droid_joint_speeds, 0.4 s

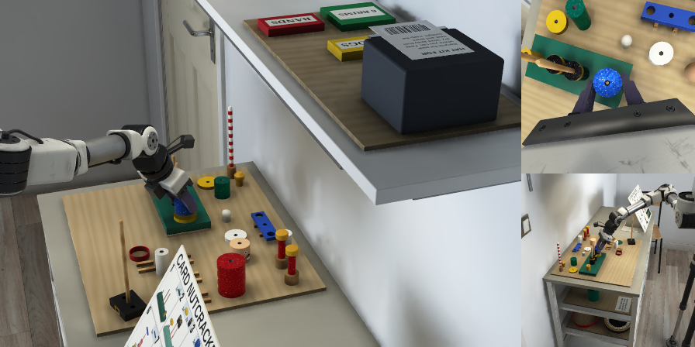R joints 77 94 -107 122 -107 45 22, 718 -71 74, 44 24 -86, 48 -88 0, 45. Torso joints 676. Base. Camera 351 -1685 1044, 28 83 -48, 95 -32 -1

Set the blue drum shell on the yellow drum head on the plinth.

[-0.01, -0.04, -0.04, -0.02, -0.05, -0.02, 0.01, 0.45, 0.000, 0.000, 0.000, 0.000]
